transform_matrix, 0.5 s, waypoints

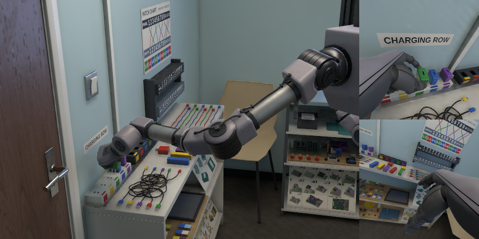R 497 -127 153, 8 40 -91, 86 44 26, 96, tips 15 -12 123, 26 105 124, 5 106 125, -16 106 122, -40 102 103. L 534 667 118, 43 -48 -76, -71 -70 4, 9, tips 20 -38 125, 24 -88 125, 5 -34 76, -11 -33 67, -26 -32 61. Base. Camera -812 1231 785, 80 -50 -34, -54 -84 -3
right matrix: -0.508 0.858 0.076 0.497 0.805 0.442 0.397 -0.127 0.307 0.263 -0.915 0.153; gripper: 0.096; thumb: 0.015 -0.012 0.123; index: 0.026 0.105 0.124; middle: 0.005 0.106 0.125; ring: -0.016 0.106 0.122; little: -0.040 0.102 0.103
left matrix: 0.550 -0.715 0.431 0.534 -0.529 -0.698 -0.483 0.667 0.646 0.038 -0.762 0.118; gripper: 0.009; thumb: 0.020 -0.038 0.125; index: 0.024 -0.088 0.125; middle: 0.005 -0.034 0.076; ring: -0.011 -0.033 0.067; little: -0.026 -0.032 0.061
base: 0.000 0.000 0.000

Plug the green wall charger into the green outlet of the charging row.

right matrix: -0.509 0.858 0.075 0.498 0.804 0.442 0.397 -0.128 0.307 0.263 -0.915 0.153
left matrix: 0.556 -0.698 0.451 0.549 -0.480 -0.713 -0.512 0.679 0.679 0.068 -0.731 0.099; gripper: 0.000; thumb: 0.023 -0.060 0.115; index: 0.022 -0.064 0.123; ring: -0.010 -0.033 0.068; little: -0.026 -0.032 0.062
